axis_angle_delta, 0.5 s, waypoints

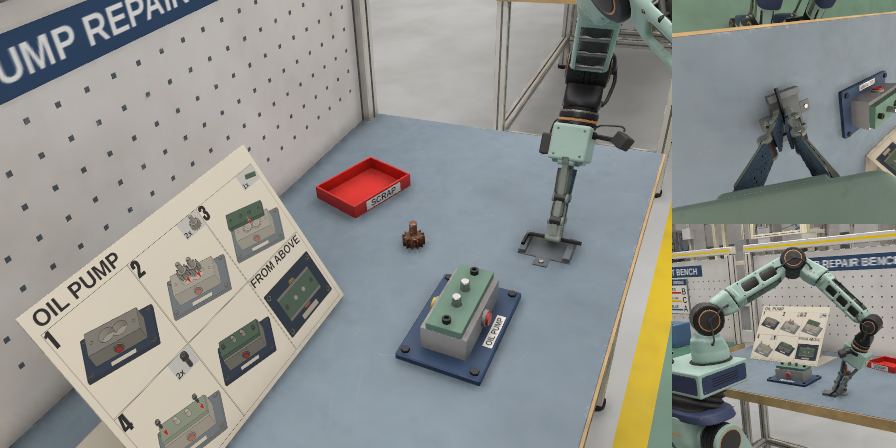R 370 -303 29, -1 50 -87, -1 87 50, 5. Base. Camera 194 620 702, 47 -68 -57, -86 -50 -11

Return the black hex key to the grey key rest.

position: -0.1 0.0 -0.2; rotation: -0.06 -0.99 -0.10 0.3; gripper: 1.7
base: 0.0 0.0 0.0
